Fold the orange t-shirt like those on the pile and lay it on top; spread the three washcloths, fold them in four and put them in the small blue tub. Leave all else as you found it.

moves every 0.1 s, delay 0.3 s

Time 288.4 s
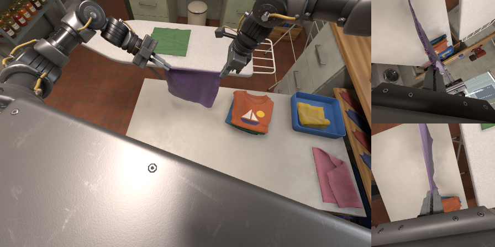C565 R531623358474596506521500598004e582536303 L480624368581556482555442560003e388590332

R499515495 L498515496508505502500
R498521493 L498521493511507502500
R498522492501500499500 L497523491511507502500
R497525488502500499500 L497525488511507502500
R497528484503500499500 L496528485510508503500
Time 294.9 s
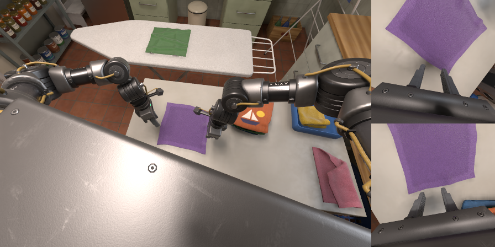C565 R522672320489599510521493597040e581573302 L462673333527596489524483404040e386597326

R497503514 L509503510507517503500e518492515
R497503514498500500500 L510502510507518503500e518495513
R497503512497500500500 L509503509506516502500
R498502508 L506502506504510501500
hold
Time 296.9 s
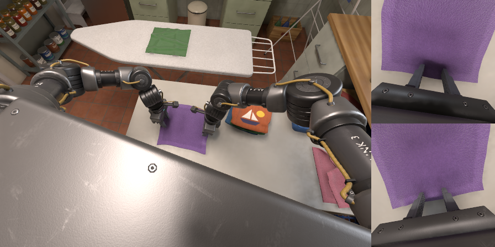C565 R520688328489599502521500598043e570583301 L470689340517598496478500402043e401601333

R500504500 L500504500
R500505500 L500505499
R500505500 L500505500
hold
R500503500
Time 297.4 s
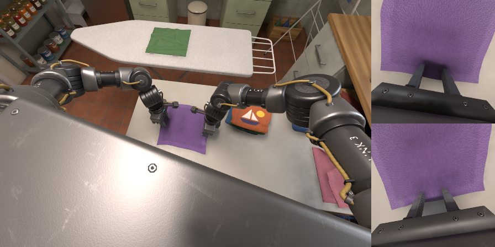C565 R520689328489599502521500598043e570584301 L471690340517598496478500402043e401601333

hold
hold
R500503500500500500495 L500504499500500500495
hold
hold
hold
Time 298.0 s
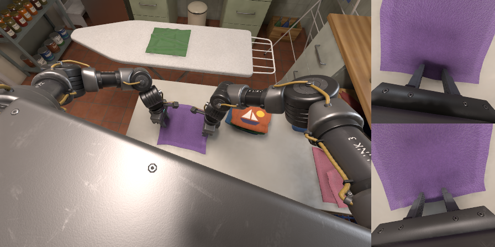C565 R520690328490599502521500598043e569584301 L471690340517598496478500402043e402601333

R500503500500500500494 L499504500499500500494
hold
hold
hold
R500503500499500500493 L499504500500500501493
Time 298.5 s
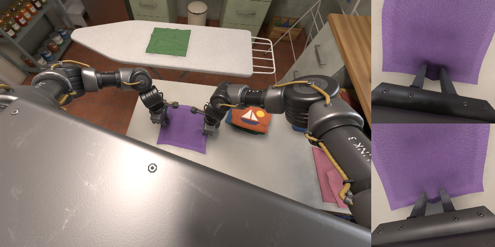C565 R520690328490599503521499598033e569584301 L471690340518598496478500402033e401601334

hold
hold
hold
R500503500500500500494 L500504500500500500494
hold
hold
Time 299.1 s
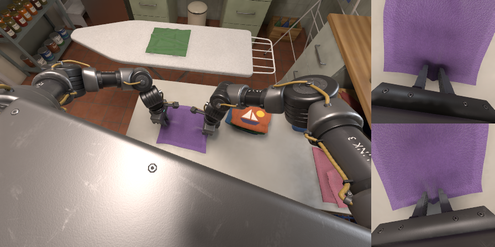C565 R520690328490599502521500598026e569584301 L471690340517598496478500402026e402601334

R500503500500501500493 L499504500500500500493
hold
hold
hold
R500503500500500500493 L499504500499500500493
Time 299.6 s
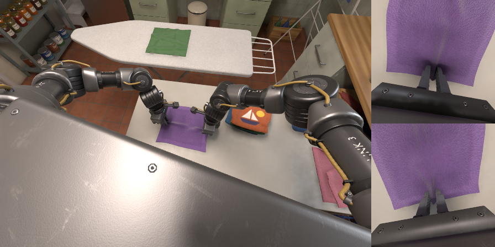C565 R520690328490599503522499598014e569584301 L471690340517598496478500402014e402601333

R500503500500500500493 L499504500499500500493
hold
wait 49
R502489502 L501491502
R503476504 L502478504
R505468508 L505469508
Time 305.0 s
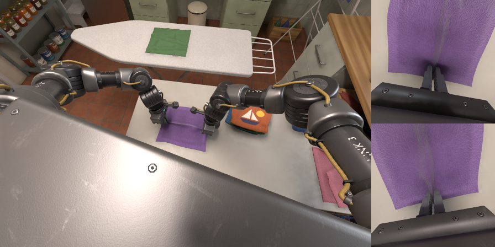C565 R520690328490599503522499598007e569584301 L471690340518598496478500402007e402601334

R506468509 L506468509
R509466514 L509466514e508477517
R512465518 L512465519e512469522
R515465525 L515465525e517462525
R516468527 L516468527e519460523
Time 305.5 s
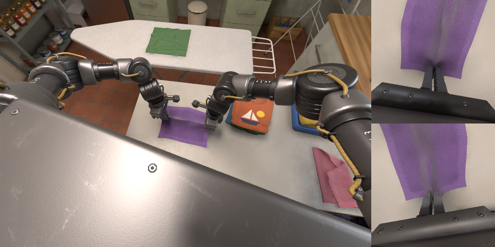C565 R522678330490599503522499598006e573576303 L472679342517598496478500402006e402596336

R514474524 L514474524e516468517
R510482516 L510482516e511483509
R503493502502499499500 L503493502503500500500
R498502490505500499500 L498501490506500499500
R496509480507500499500 L495508480507500498500
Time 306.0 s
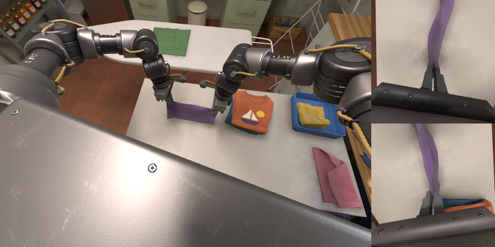C565 R528662342490599503522500598006e576563305 L479662354517598496478500402006e409579347

R495511474508500499500 L495512474507500498500
R494515472508500498500 L495516472508500498500
R494519472508500498500 L494519472508500498500
R494523472508500498500 L494522472508500498500
R494525472508500498500 L493524473508500498500
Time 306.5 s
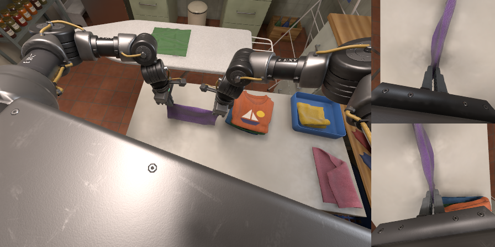C565 R528662337491599511521491597006e581564304 L479663349519598504478509403006e407581346

R494524473507500499500e494520497 L494524473507500499500
R494522475506500499500e493519497 L495522475506500499500
R496522476506500499500 L495522475506501499500
R496522477505500499500 L494522477506500499500
R496521478505500499500 L496521478506500498500
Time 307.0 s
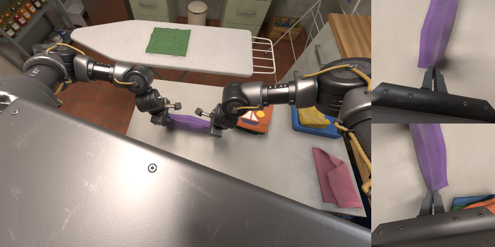C565 R525674323495597525521477595006e581573302 L476674335522596518479523405006e402592339

R495519480505500498500 L496519480505500498500
R497512487504500499500 L497512487503500499500
hold
L501500500
hold
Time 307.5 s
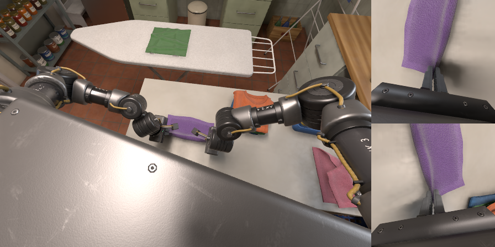C565 R523685311497594534521467592006e577585299 L473685323524593527479533408006e395603328

hold
hold
L500500500501500500500
R500500500500500500504 L500500499501500500504
R500500499500500500514 L500500498500500500514
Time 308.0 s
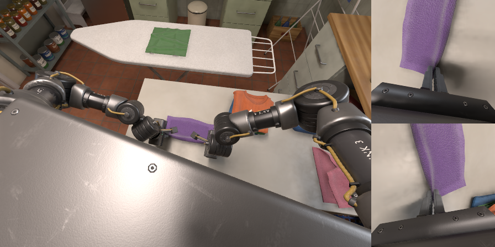C565 R522686310497593536521466592006e577586298 L473686322524593528479533408006e394604327

R500500497 L499499497
R499499496500500500508 L499499496500500500514
R498498494 L499497493
R498496492500500500503 L498495492
R499493491 L498493492
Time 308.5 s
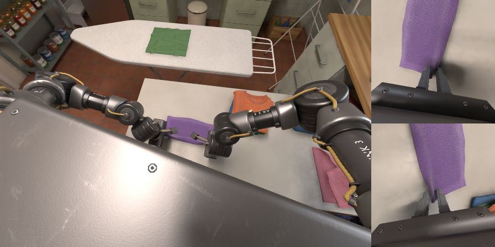C565 R522686309497593536521466592020e577586298 L473686321525593529480534408020e394604326

R499491493500501500505 L498491493500500500507
R498487497499506501500 L496488497498501499500
R497483501498512503504 L493485501495501498505
R495479505497515504500 L487481505494501498500
R494478507497516504505 L483479506494501497505
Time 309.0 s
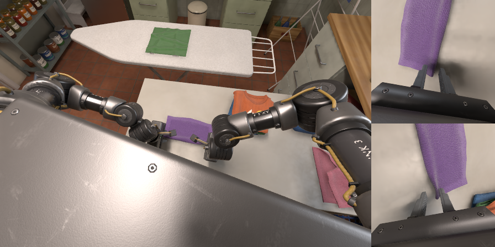C565 R522683306497593536521466592031e576586299 L472683318525593529480534408031e393604326

R493481508497516504500 L480481507494501497500
R493486507497516504500 L480484507495501497500
R493492507497516503500 L480487508494501496500
R493497506497517503504 L481490509492501495500
R492500506497517503500 L482492510492501495500
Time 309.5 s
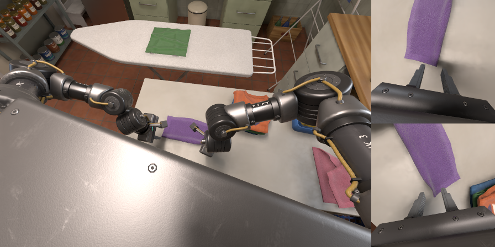C565 R519673308499595532545472585040e573581301 L465674320529594520479526406041e384593327

R492500505498517503500e487496503 L482493510492501494503
R493500506498517503500e487495503 L481493511492501494500
R492500506497517503503 L480494512492501494500
R492501505497517503500 L480495512492501494500
R492500505497516503500e489498501 L480496513492501494500
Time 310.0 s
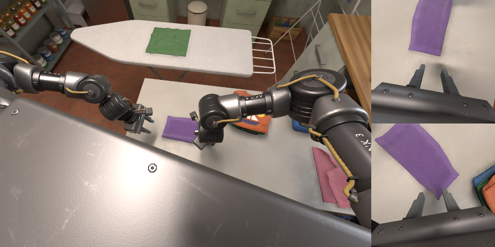C565 R515671311502596527570479568044e568580302 L455669324537593507479516403041e370581322

R492500506497516503500e489498501 L479497514491501494500
R491500507497517503504e490501500 L480498513492501495500
R491502505497517503500e491504499 L488499509495501497500
R491501506498517503500
R491502505498516503500
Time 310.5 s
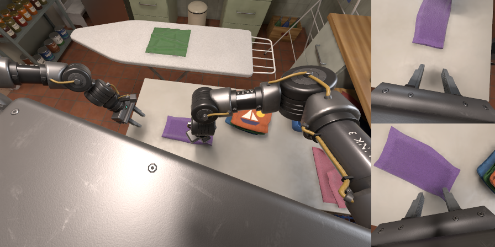C565 R511671315504598521588487545047e563579303 L445666331547588493478503402044e363573316

R491502505497516503503e490501500
R490502505497517503500e490500500 L500500499
R490502506498517503500
R488503505497516503500
R489503505497517503504
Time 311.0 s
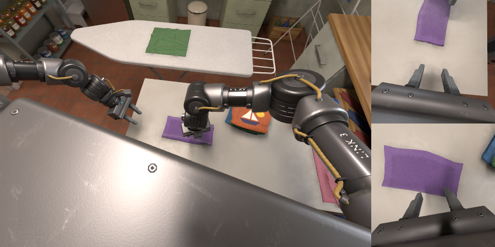C565 R506673317504599514598493517054e558581303 L442666334549586488478500403044e362572316

R489503505497517503500
R490503505498515503500
R493502503499510502500
hold
R500500500
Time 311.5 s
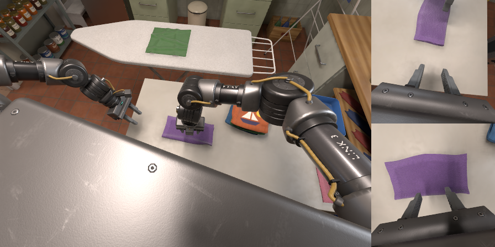C565 R501674320503600508599498487058e553583302 L442666333549586489478500403044e362572316

hold
hold
R501513500
R503525500
R503531499
R503529500
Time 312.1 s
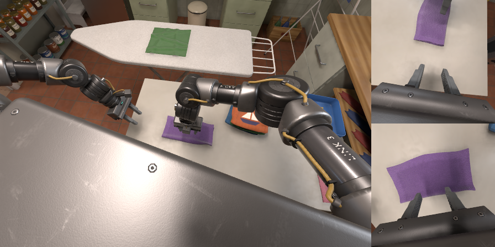C565 R499675321502600507598500478058e552584301 L442666333549586489478500403044e362572316

R502519500
hold
hold
hold
hold
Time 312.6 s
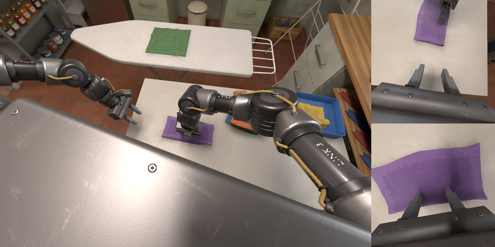C565 R500687321502600507598500478058e550592298 L442666333549586488478500403044e362572316

R500502500
R500504500
R500505500
R500505500
hold
hold
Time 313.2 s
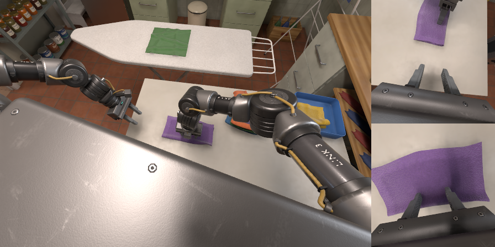C565 R500689321502600507598500478058e550592298 L442666333549586489478500403044e362572316

hold
R500503500500500500493
hold
hold
R501502499
R501502499500500500494
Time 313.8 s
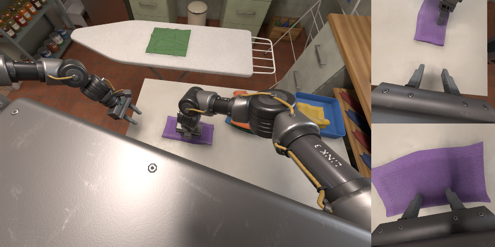C565 R500689322502600507598500479054e550593298 L442666333549586489478500403044e362572316

hold
hold
R500502500500500500493
hold
hold
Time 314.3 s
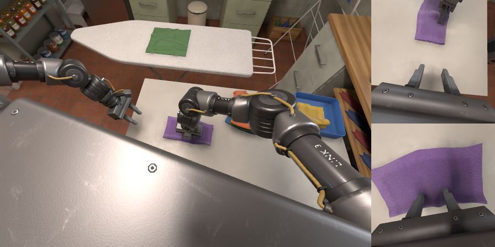C565 R500689321502600507598500479046e550593298 L442666333549586489478500403044e362572316

hold
R501502500500500500493
hold
hold
hold
R501502500500501500494
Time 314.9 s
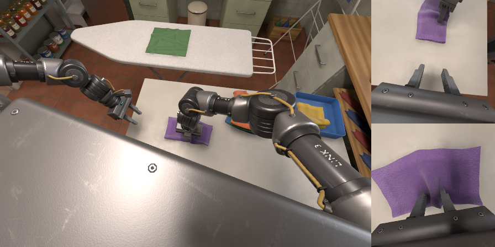C565 R500689321501600507598500479033e550593298 L442666333549586489478500403044e362572316

hold
hold
hold
R500502500500500500493
hold
hold
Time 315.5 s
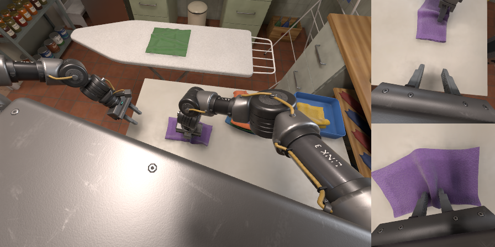C565 R500689322501600507598500478027e550593298 L442666333549586489478500403044e362572316

hold
R501502500500500500492
hold
hold
hold
R500502500500500500492
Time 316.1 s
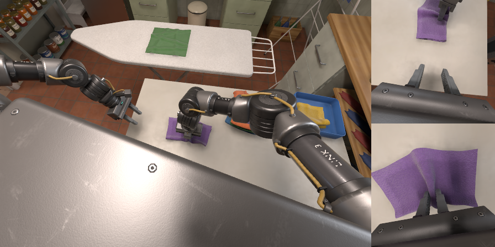C565 R500689322501600507598500478016e550593298 L442666333549586489478500403044e362572316

R500502500500500500492
R500502500500500500494
R500502500500500500494
R500502500500500500494
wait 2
R500490500
R500478500
R501471501
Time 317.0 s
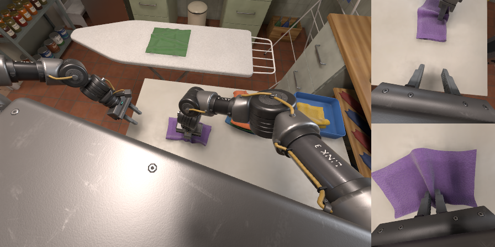C565 R500689322502600507598500478012e550593298 L442666333549586489478500403044e362572316

R502469501
R503468501
R504468502e506474510
R506467504e506465512
R507467504e505460512
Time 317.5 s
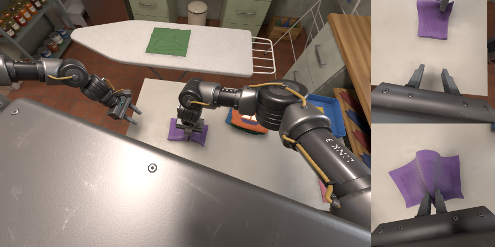C565 R501677322501600507598500478012e553587300 L442666333549586488478500403044e362572316

R508467505e508464509
R510467505e509466507
R511467506e509464506
R511468506
R507479504
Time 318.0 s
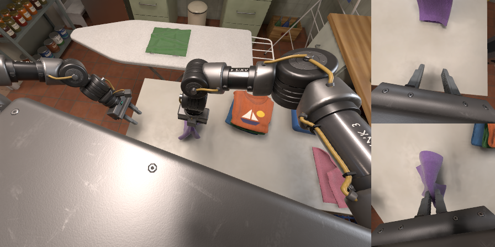C565 R504660324501600507598500478012e557570306 L442666333549586488478500403044e362572316

hold
hold
hold
hold
hold
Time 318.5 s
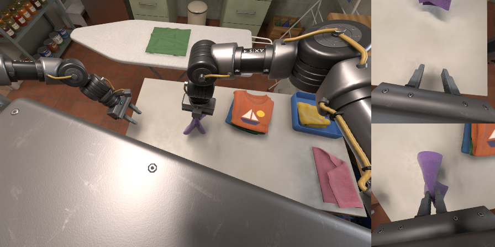C565 R507649326502600507598500478012e561558307 L442666333549586489478500403044e362571316

hold
hold
hold
hold
hold
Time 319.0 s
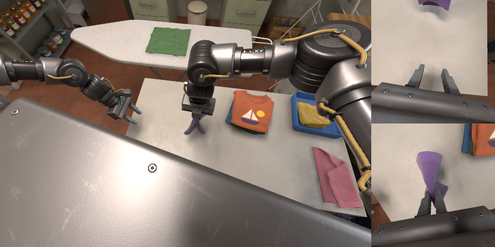C565 R507649326502600507598500478012e561558307 L442666333549586489478500403044e362571316

hold
hold
hold
hold
hold
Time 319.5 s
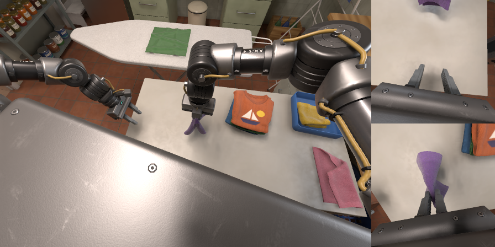C565 R507649326501600507598500478012e561558307 L442666333549586488478500403044e362571316

hold
hold
hold
hold
hold
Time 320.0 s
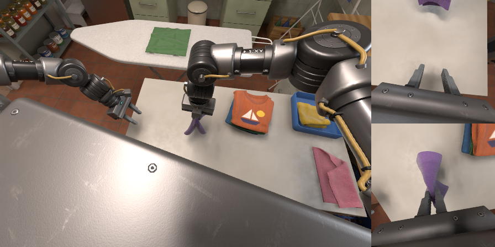C565 R507649326501600507598500478012e561558307 L442666333549586488478500403044e362571316

hold
hold
R518491501501494499500e514480500
R536482502501489498500e529469500
R546477503501486498500e541469497
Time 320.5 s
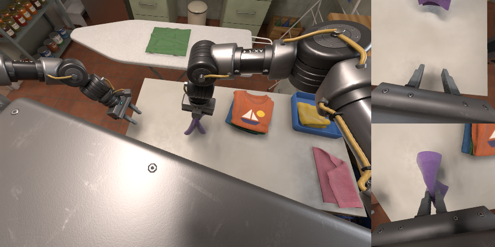C565 R507649326502600507598500478012e561558307 L442666333549586488478500403044e362571316

R546479503501486498500e541476494
R547480504502486498500e542476491
R546485504502486498500
R546487505502486498500
R546491505502486498500
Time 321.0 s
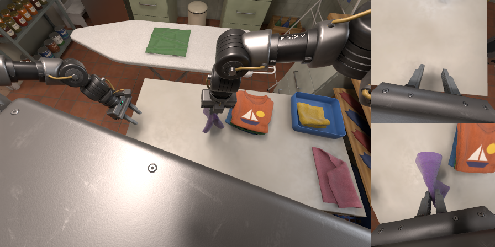C565 R526640327502599510600498498012e574547306 L441666333549586489478500403044e362572316

R549495505503486497500
R551497506503486496500
R551499506503487495500
R552499506504487495500
R552499507504486495500
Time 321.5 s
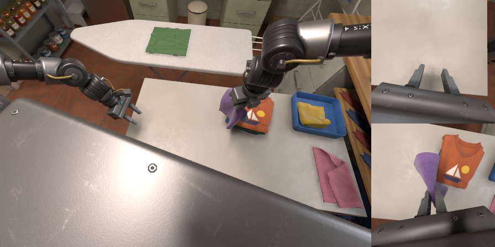C565 R550635330504599515597493523012e596539299 L442666333549586488478500403044e362571316

R554498507504486495500
R554499507504486495500
R555499507504486495500
R554499508504486495500
R554499508504487495500
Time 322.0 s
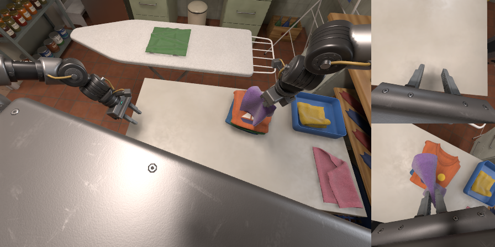C565 R578634333508597523588483545012e614537288 L442666333549586488478500403044e362571316

R553499509504487495500
R553499509504486495500
R554499509504486495500
R554499509504486495500
R552500509504486495500
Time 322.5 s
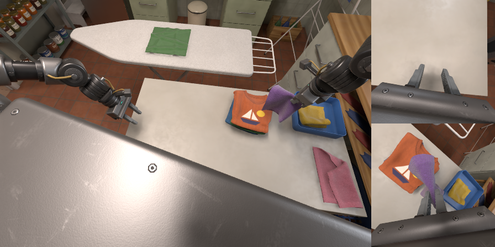C565 R605634337510595531573472563012e629538274 L442666333549586488478500403044e362571316

R551500510504486495500e515511479
R550501510505488494500e513516483
R549504510506491493500
R550508510507492492500
R548510511507492492500
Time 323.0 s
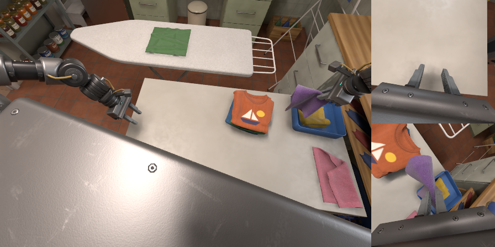C565 R633634342509591539553462576012e638541262 L442666333549586489478500403044e362572316

R547513511507492492500
R547515512507492492500
R547517512507493492500
R546519512506493492500
R545520513506492492500
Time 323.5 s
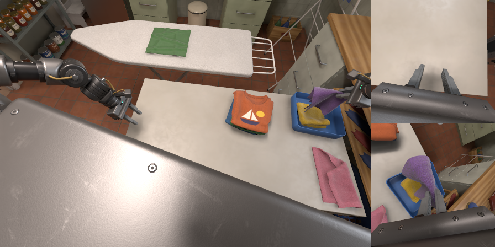C565 R658640347514585551535448578011e641549257 L442666333549586489478500403044e362572316

R542520513506493493500
R526513508505496495500
R508505503502498498500
R500499501
hold
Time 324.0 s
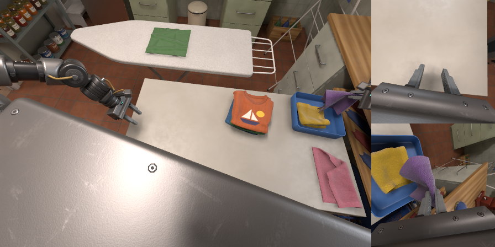C565 R681649353517577561518437575011e636565263 L441666333549587489478500403044e362572316

hold
hold
hold
hold
hold
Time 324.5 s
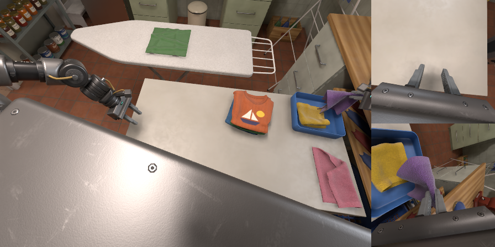C565 R682650353517577562516436575011e635568264 L442666333549586489478500403044e362572316

hold
hold
hold
hold
hold
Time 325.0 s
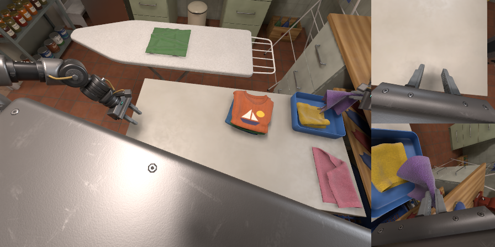C565 R682650353517577562516436575011e635568264 L442666333549586489478500403044e362572316

hold
hold
R502507510505501498500
R504514519510502497500
R503519518512502496500
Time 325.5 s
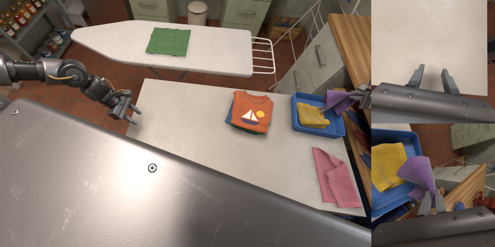C565 R682650353517577562516436575011e635568264 L442666333549586489478500403044e362572316

R502517510511502496500
R500515498507501497500
R498513488
R498512479500500500500
R496513475499500501500
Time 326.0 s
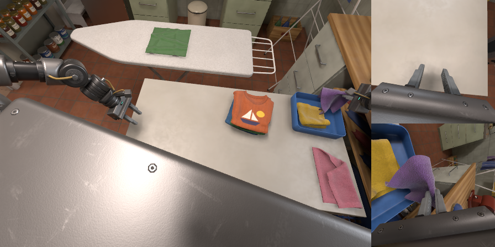C565 R683657359523566572514425564011e629581266 L441666333549586488478500403044e362572316

R495514474497500501500
R495514475495500501500
R495515476494500501500
R495515476494500502500
R495517477494499502500
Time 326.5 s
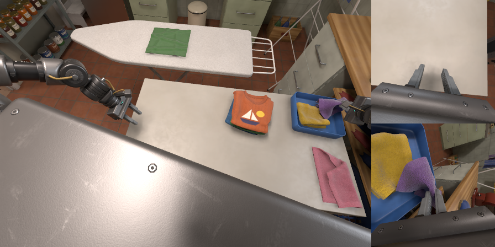C565 R681664349523567571514426565011e635580258 L441666333549586489478500403044e362572316

R496517479495498503500
R496519479495498503500
R496518480495499503500
R496517483495499503500
R496514485495498503500
